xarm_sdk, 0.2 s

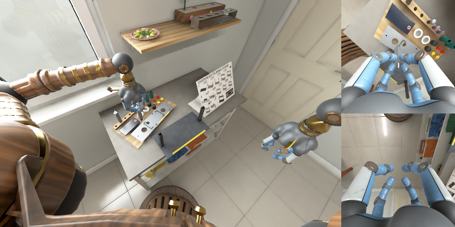R 426 -409 249, 0 0 -100, 100 2 0, 38, tips 0 -29 179, 28 0 179, 0 29 178, -28 0 179. L 532 306 252, 1 1 -100, 55 84 1, 14, tips 0 17 176, 16 0 176, 0 -17 176, -17 0 176. Base. Camera 108 15 811, 60 13 -79, 21 -98 0
right.set_servo_cartesian([425.7, -408.8, 249.2, 179.9, 0.1, 91.1])
right.set_gripper_position(165)
right.move_thumb(0.0, -28.7, 179.0)
right.move_index(28.2, 0.2, 178.5)
right.move_middle(0.0, 28.8, 178.4)
right.move_ring(-28.1, 0.1, 178.9)
left.set_servo_cartesian([532.5, 305.8, 252.4, 179.5, 0.3, 146.9])
left.set_gripper_position(61)
left.move_thumb(0.0, 16.9, 176.3)
left.move_index(16.3, 0.1, 176.3)
left.move_middle(-0.1, -16.7, 176.2)
left.move_ring(-17.4, 0.2, 176.2)
base.move(0.0, 0.0, 0.0)

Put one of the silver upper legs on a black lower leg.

right.set_servo_cartesian([425.9, -409.1, 249.1, 179.9, 0.0, 91.1])
right.set_gripper_position(166)
right.move_thumb(0.0, -29.0, 179.1)
right.move_index(28.8, 0.2, 178.1)
right.move_middle(0.0, 28.3, 177.8)
right.move_ring(-27.6, 0.1, 178.4)
left.set_servo_cartesian([507.8, 263.8, 274.4, 180.0, 0.0, 143.5])
left.set_gripper_position(1)
left.move_thumb(0.0, -5.5, 160.3)
left.move_index(-17.0, 0.0, 150.5)
left.move_middle(0.0, 16.3, 150.3)
left.move_ring(15.9, 0.1, 151.1)
base.move(0.0, 0.1, 0.0)
